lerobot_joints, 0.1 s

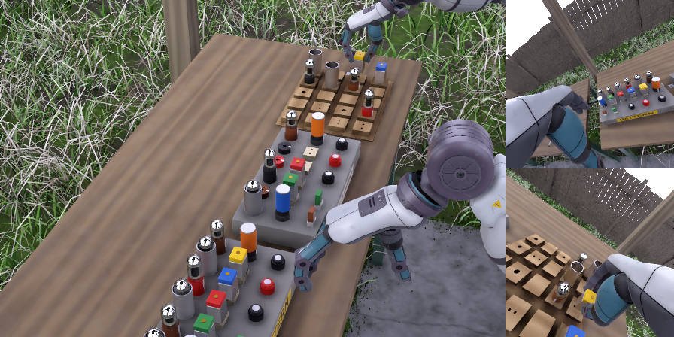R joints 140 94 -93 114 -110 71 -140, 638 -598 74, 0 0 -100, 95 -33 0, 21, tips 21 38 153, 33 80 154, 10 80 154. L joints 135 63 -62 84 77 -91 18, 799 495 308, 0 0 -100, -100 0 0, 119, tips 22 14 152, 30 -130 154, 6 -130 154. Torso joints 280. Base. Camera 935 1224 1062, 1 -79 -61, -100 0 -2
{"right_j1.pos": 140.2, "right_j2.pos": 94.3, "right_j3.pos": -92.9, "right_j4.pos": 113.5, "right_j5.pos": -110.1, "right_j6.pos": 71.4, "right_j7.pos": -139.6, "right_grip.pos": 18, "right_thumb_x.pos": 21.4, "right_thumb_y.pos": 38.5, "right_thumb_z.pos": 152.7, "right_index_x.pos": 33.1, "right_index_y.pos": 80.3, "right_index_z.pos": 154.3, "right_middle_x.pos": 9.6, "right_middle_y.pos": 80.2, "right_middle_z.pos": 154.0, "left_j1.pos": 134.8, "left_j2.pos": 62.7, "left_j3.pos": -61.6, "left_j4.pos": 84.2, "left_j5.pos": 77.2, "left_j6.pos": -91.5, "left_j7.pos": 18.3, "left_grip.pos": 100, "left_thumb_x.pos": 21.5, "left_thumb_y.pos": 13.7, "left_thumb_z.pos": 151.9, "left_index_x.pos": 29.9, "left_index_y.pos": -129.6, "left_index_z.pos": 153.6, "left_middle_x.pos": 5.8, "left_middle_y.pos": -130.1, "left_middle_z.pos": 154.5, "t1.pos": 279.9, "forward.pos": 0.0, "left.pos": 0.0, "turn_left.pos": 0.0}

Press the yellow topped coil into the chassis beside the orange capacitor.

{"right_j1.pos": 141.3, "right_j2.pos": 91.9, "right_j3.pos": -88.9, "right_j4.pos": 112.8, "right_j5.pos": -108.0, "right_j6.pos": 76.6, "right_j7.pos": -139.8, "right_grip.pos": 6, "right_thumb_x.pos": 26.3, "right_thumb_y.pos": 76.4, "right_thumb_z.pos": 136.6, "right_index_x.pos": 30.6, "right_index_y.pos": 60.4, "right_index_z.pos": 147.3, "right_middle_x.pos": 8.1, "right_middle_y.pos": 61.3, "right_middle_z.pos": 146.0, "left_j1.pos": 134.8, "left_j2.pos": 62.6, "left_j3.pos": -61.7, "left_j4.pos": 84.2, "left_j5.pos": 77.2, "left_j6.pos": -91.4, "left_j7.pos": 18.2, "left_grip.pos": 100, "left_thumb_x.pos": 21.5, "left_thumb_y.pos": 13.7, "left_thumb_z.pos": 151.9, "left_index_x.pos": 29.9, "left_index_y.pos": -129.6, "left_index_z.pos": 153.6, "left_middle_x.pos": 5.8, "left_middle_y.pos": -130.1, "left_middle_z.pos": 154.5, "t1.pos": 279.9, "forward.pos": 0.0, "left.pos": -0.1, "turn_left.pos": 0.0}
